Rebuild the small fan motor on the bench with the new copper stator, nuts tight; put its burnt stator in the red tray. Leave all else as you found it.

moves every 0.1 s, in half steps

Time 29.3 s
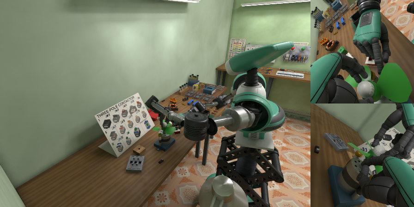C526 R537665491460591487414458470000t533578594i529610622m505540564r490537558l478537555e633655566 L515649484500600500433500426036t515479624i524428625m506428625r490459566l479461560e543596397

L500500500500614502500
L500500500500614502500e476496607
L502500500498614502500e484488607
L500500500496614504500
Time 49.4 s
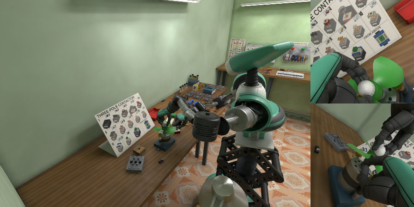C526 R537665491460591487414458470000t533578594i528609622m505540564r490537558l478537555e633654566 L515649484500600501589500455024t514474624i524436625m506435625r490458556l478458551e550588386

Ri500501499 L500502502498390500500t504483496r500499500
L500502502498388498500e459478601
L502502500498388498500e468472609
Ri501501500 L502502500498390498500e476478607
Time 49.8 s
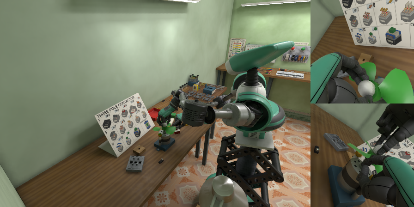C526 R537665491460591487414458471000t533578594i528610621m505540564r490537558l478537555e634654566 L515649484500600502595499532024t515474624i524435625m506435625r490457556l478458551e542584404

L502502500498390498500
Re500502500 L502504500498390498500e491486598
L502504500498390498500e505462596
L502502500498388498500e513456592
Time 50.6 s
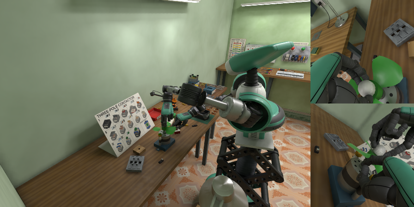C526 R537665491460591487414458470000t533578594i529610621m505540564r490537558l478537555e633654566 L515649484499600500512500599024t515474624i524435625m506435625r490457556l478458551e542576433

hold
hold
L500502502
L500502502500500498500
L500498502500488498500
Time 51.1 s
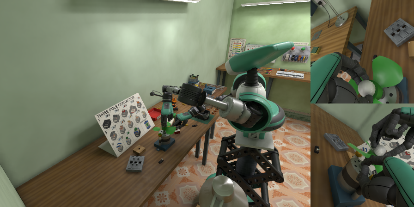C526 R537665491460591487414458471000t533578594i529610621m505540564r490537558l478537555e633654566 L515649484500600501510500599024t515474624i524435625m506435625r490457556l478458551e542576433

L502496502500478498500e504494512
L502492502500480500500
L500488500500490500500e508482508
L500490500500496500500
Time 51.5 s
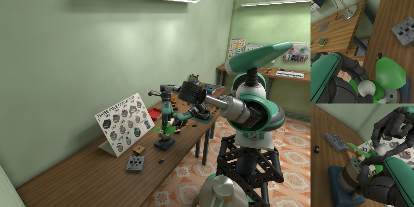C526 R537665491460591487414458470000t533578594i529610621m505540564r490537558l478537555e633655566 L515647484500600500499500600024t515474624i524435625m506435625r490457556l478458551e543574435

Lt501483496
hold
hold
R510478504 L498476492500514500500t501486496i499508498m500506498
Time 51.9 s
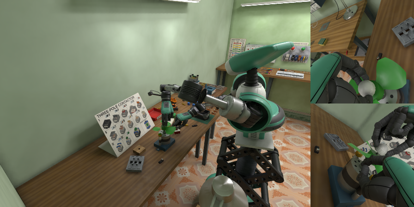C526 R537665491460591487414458470000t533578594i529610621m505540564r490537558l478537555e633655566 L515647484500600500499500600024t515474624i524435625m506435625r490457556l478458551e543574436

R520454507 L491454482500530500500t501487496i499507498m500505498
R529436517500502498500 L483464465500560500500t501489497i499506498
R531436529500504496500 L474494449500586500500m499504499e509476414
R526448561502510490500e509466542 L468512441500602500500t501490498i499505499e512484392
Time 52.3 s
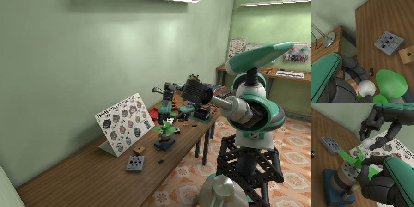C526 R543653496461591487413459472000t533578594i529610621m505540564r490537558l478537555e633651569 L510642476500600501546499589024t515474624i524435625m506435625r490457556l478458551e545569424

R523462591501516482500e520458549 L466514439498604502500e514510373
R520472611501522478500e528456551 L468514443500604502500t501491498m500504499e515548353
R518476617503522478500 L468514443500604500500e523586343
R518480619503522478500 L468524441500604500500e543594346
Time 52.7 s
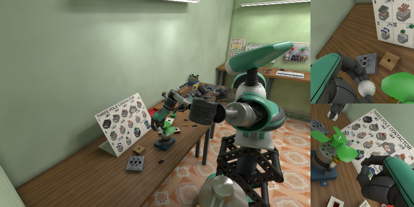C526 R548647519473596493405473485000t533578594i529610621m505540564r490537558l478537555e639643580 L504645464501600500594499534025t515474624i524435626m506435626r490457556l478458551e548577395

R518480619503522478500 L466536439500604502500e561598360
R518480617503522478500 L468556441500604502500e570590386
R516480614503522478500 L468570441500600502500e569574414
R513482600503520480500 L470576449502588502500e552550444
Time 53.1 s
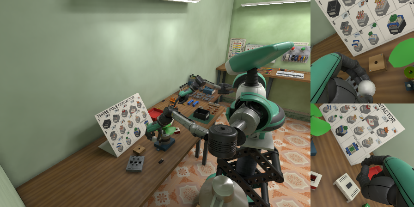C526 R552644543488599498401488500000t533578594i529610621m505540564r490537558l478537555e646634587 L498657452501600499593499463025t515474624i524435626m506435626r490457556l478458551e561594372

R513484586501516484500 L472570455502576502500
R511486578502514486500 L477568461502568500500
R510488570502514486500 L481566469502552500500
R510490560502512488500 L485564480502534502500e494516508
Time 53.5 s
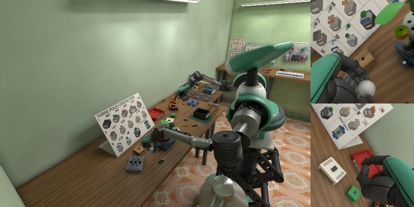C526 R555641558498600499400498510000t533578594i529610621m505540564r490537558l478537555e649629590 L493671445501600500568499427025t515474624i524435626m506435626r490457556l478458551e565599368

R507494538502508492500 L492544490502518502500
R503496516
L500500498
hold
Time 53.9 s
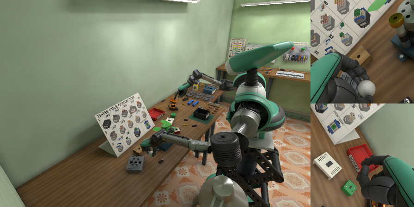C526 R555640562500600500401500512000t533578594i529610621m505540564r490537558l478537555e650628591 L493675444500600501565500424025t515474624i524435626m506435626r490457556l478458551e564601369

hold
hold
R498502500
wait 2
Lt500492499
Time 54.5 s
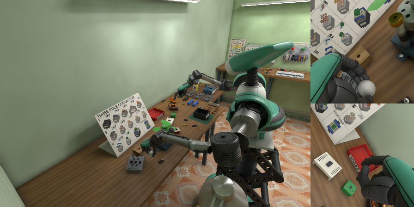C526 R555641562500600500401500512000t533578594i529610621m505540564r490537558l478537555e650628591 L493675444500600501565500424025t515474624i524435626m506435626r490457556l478458551e564601369

hold
hold
L500518500498500500500
L498536500
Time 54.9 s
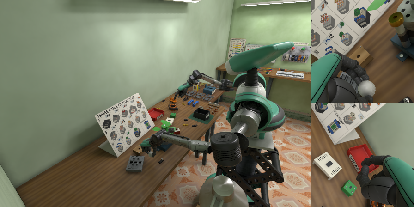C526 R555641562500600500401500512000t533578594i529610621m505540564r490537558l478537555e650628591 L493676444500600500565500424025t514475625i524435626m506435625r490457556l478458551e564601369

L498548500
L498546502
L500540500
L502528500
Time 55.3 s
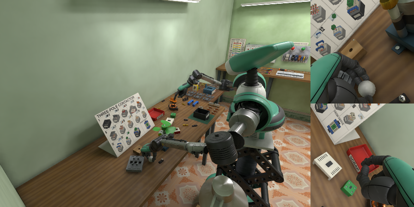C526 R555641562500600500401500512000t533578594i529610621m505540564r490537558l478537555e650628591 L493686444500600500565499424025t514475625i524435626m506435625r490457556l478458551e561602371

L502514500500500500500
hold
hold
Lt501495499i499502499m500502499
Lt501500500i500501500m500501500
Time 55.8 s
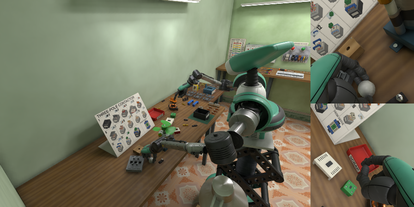C526 R555641562500600500401500512000t533578594i529610621m505540564r490537558l478537555e650628591 L493687444500600500565499424025t514475625i524435626m506435625r490457556l478458551e560602372

Lt500501500i500499500m500499500
Lt500502500i500498500m500498500
Lt500502500i500497500m500497500
Lt500503500i500497500m500497500
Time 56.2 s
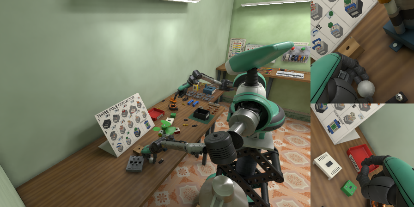C526 R555641562500600500401500512000t533578594i529610621m505540564r490537558l478537555e650628591 L493688444501600500565499424030t514478625i524432626m506432625r490457556l478458551e560602372

L498498500t500507500i500491500m500491500r500502503l500501503
Lt501509500i500488500m500489500r500503504
Lt501506500i500491500r500502506l501502506
Lr500500504
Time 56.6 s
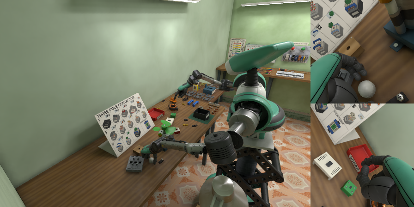C526 R555641562500600500401500512000t533578594i529610621m505540564r490537558l478537555e650628591 L493688444501600500565499424049t515486625i524421626m506422626r490460561l478460556e560602372

Lr500500503l500500503
Lr500500502l500500502
Lr500500502l500500502
Lr500500502
Lr500500502
hold
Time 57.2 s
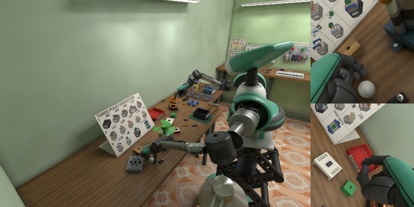C526 R555641562500600500401500512000t533578594i529610621m505540564r490537558l478537555e650628591 L493688444501600500565499424050t515486625i524421626m506421626r490460566l478460559e560602372

L502482500
L502454500
L502422504
L506400510
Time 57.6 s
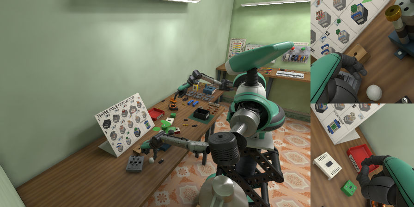C526 R555641562500600500401500512000t533578594i529610621m505540564r490537558l478537555e650628591 L493676445500600500565500424050t515486625i524421626m506421626r490460566l478460559e563601370

L515390522500498500500
L523392537500496498500
L530398551500496498500
L534406561500494500500
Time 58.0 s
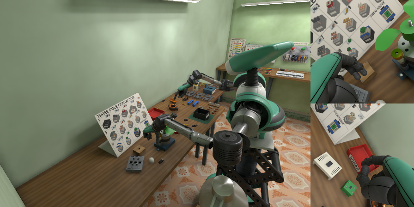C526 R555641562500600500401500512000t533578594i529610621m505540564r490537558l478537555e650628591 L498655453501600500567500426050t515486625i524421626m506421626r490460566l478460559e565599368

L541418573498494500500
L549436584498492500500e467468531
Re504494500 L553452592500492500500e461464541
Re500504500 L555464596500492500500e458462549
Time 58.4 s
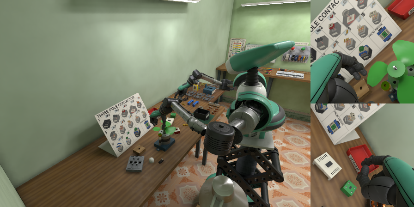C526 R555641562500600500401500512000t533578594i529610621m505540564r490537558l478537555e650627591 L507642471500600500571500430050t515486625i524421626m506421626r490460566l478460559e559593374

L551478586500492500500e460468553
L540482571500494500500
L526486545
L513494520502498500500
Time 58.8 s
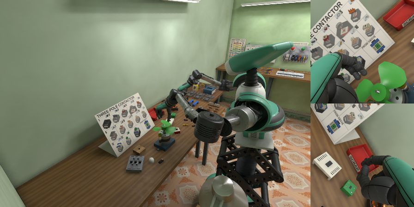C526 R555641562500600500401500512000t533578594i529610621m505540564r490537558l478537555e649628591 L515638484500600499574500432050t515486625i524421626m506421626r490460566l478460559e552587384

L504498504
hold
hold
L496524500500510498500
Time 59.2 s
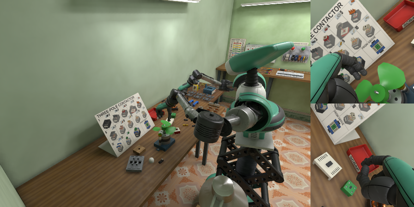C526 R555641562500600500401500512000t533578594i529610621m505540564r490537558l478537555e649628591 L515639484500600500573500432050t515486625i524421626m506421626r490460566l478460559e552587384

L496548500500520498500
L496558498500516500500
L498552498500508500500
L500542500
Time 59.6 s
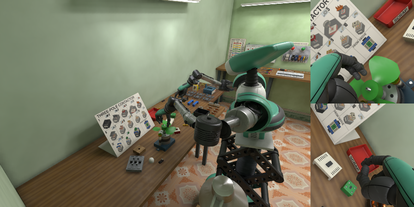C526 R555641561500600500401500512000t533578594i529610621m505540564r490537558l478537555e650628591 L514650484501600500567499425050t515486625i524421626m506421626r490460566l478460559e551591384

L502530500
L502516500
L500506500
hold
hold
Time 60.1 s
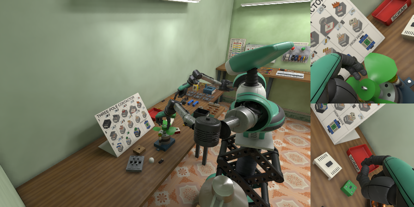C526 R555641562500600500401500512000t533578594i529610621m505540564r490537558l478537555e649628591 L514653484501600500567499425050t515486625i524421626m506421626r490460566l478460559e551592384

hold
Lt500497500i500503500m500503500
Lt500495500i500505500m500505500
Li500506500m500505500
Lt500495500i500506500m500505500
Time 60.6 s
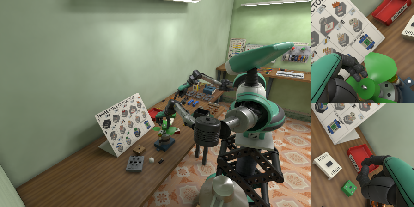C526 R555641562500600500401500512000t533578594i529610621m505540564r490537558l478537555e649628591 L514653484501600499567499425043t515484625i524426626m506426626r490460566l478460559e551592384

Lt500495500i500506500m500505500
Lt500495500i500506500m500505500
Lt500494500i500506500m500505500
Lt501493500i500501500m500505500
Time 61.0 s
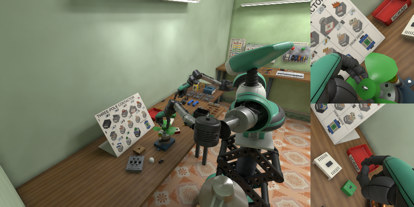C526 R555641562500600500401500512000t533578594i529610621m505540564r490537558l478537555e649628591 L514653484501600500567499425035t514481625i524431626m506432626r490460566l478460559e551592384

Lt501498499m500505499
Lt501494499i499505499m500502499
Lt501487497i499509498m500504498r500500498l501500499
Lt502480496i499511497m500507497r500500497l501500497
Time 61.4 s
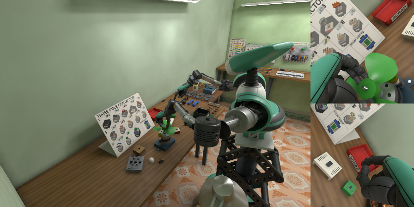C526 R555641562500600500401500512000t533578594i529610621m505540564r490537558l478537555e649628591 L514653484501600500567499425033t514480625i524432626m506433625r490460565l479460558e551592384

Lt502478495i499511497m500508497
Lr500500497
Lt503480495i498511497r500500497l500500498
Ll500500498
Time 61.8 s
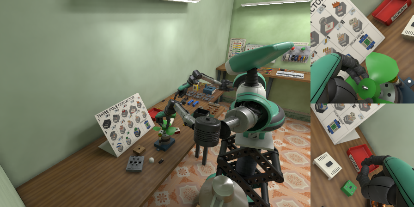C526 R555641562500600500401500512000t533578594i529610621m505540564r490537558l478537555e649628591 L514653484501600499567499425031t513479624i524432626m506434625r490460561l479460555e551592384

Lr500500497l500499498
L500496500
L500476500r500499497l500499498
L500452500e504482496
L500434498e510476494
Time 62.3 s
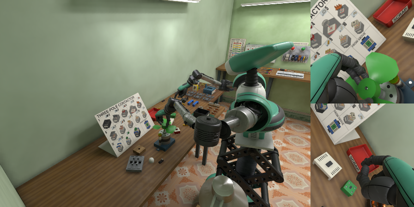C526 R555641562500600500401500512000t533578594i529610621m505540564r490537558l478537555e650628591 L514649484501600500567499425031t514479624i524432626m506434625r490459558l478459553e551591383

L494432488i498512497r500499498l500499498
L469458457
L441484422
L429510400r500498499
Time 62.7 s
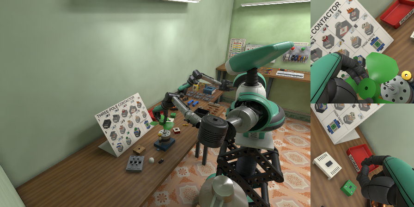C526 R555641562500600500401500512000t533578594i529610621m505540564r490537558l478537555e650628591 L508639476501600500567499425031t514479624i524432626m506434625r490458556l478458551e555591378

L426520396500502500500
L428528398
L429534400
L429536402
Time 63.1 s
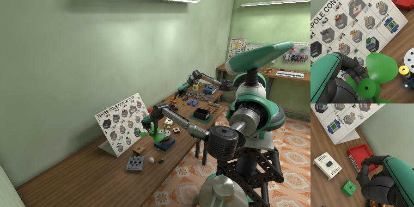C526 R555641562500600500401500512000t533578594i529610621m505540564r490537558l478537555e650628591 L493645454501600500566499425031t514479624i524432626m506434625r490457555l478458551e561596371

L429536402
L431538400
L431540400500502500500e496500500
L431540402
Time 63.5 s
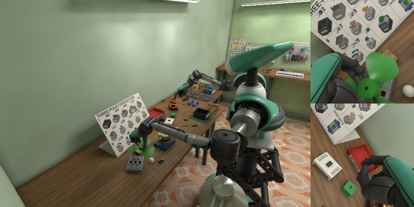C526 R555641561500600500401500512000t533578594i529610621m505540564r490537558l478537555e650628591 L479654433502600500566499425031t514479624i524432626m506434625r490457555l478458551e563598370

L429536404
L429540402
L429538402
L435536410
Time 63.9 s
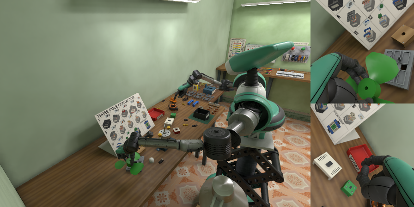C526 R555641562500600500401500512000t533578594i529610621m505540564r490537558l478537555e650628591 L466661416502600500565499424031t514479624i524432626m506434625r490457555l478458551e557599375

L441532416
L452536434498502502500
L466546455
L483542477t504480496
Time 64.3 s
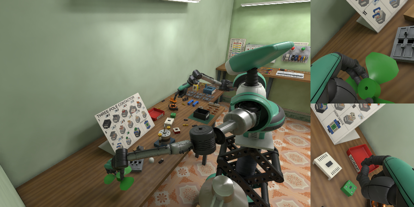C526 R555641562500600500401500512000t533578594i529610621m505540564r490537558l478537555e650628591 L454670399502600500564499423031t514479624i524432626m506434625r490457555l478458551e548606388

L494522488
hold
Lt503483496i498511497m500505498
Lt503486497i498510498m500504499
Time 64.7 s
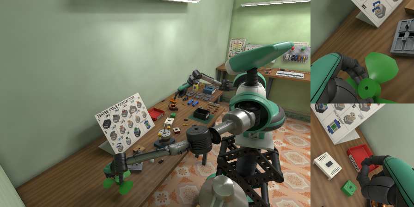C526 R555641561500600500401500512000t533578594i529610621m505540564r490537558l478537555e650628591 L453673398501600499564499424031t515479625i524432626m506434625r490457555l478458551e546608391

L502506502500490498500
L506520504498472494500
L508536506498464492500t501486497
L508546506500468494500t501485497i499511497e511496482
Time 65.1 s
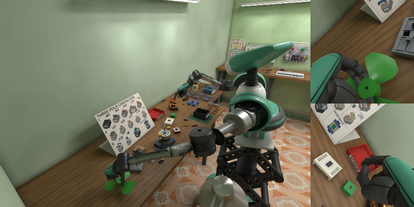C526 R555641562500600500401500512000t533578594i529610621m505540564r490537558l478537555e650628591 L455677399505600498575495434032t515479625i524431626m506434625r490457555l478458551e549607386

L506546504500480496500t501484497m500505498
L502538502t502484497
L500528502t503483496i498511497
Lt503486497i498509497m500504499
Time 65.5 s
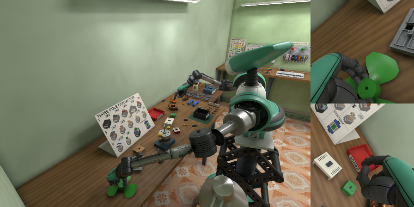C526 R555641562500600500401500512000t533578594i529610621m505540564r490537558l478537555e650628591 L455685399507600499581494441031t514479625i525432626m506434625r490457555l478458551e549608387

hold
Lt502485497i498510498
L500500500
Lt501492499i499505499m500502499
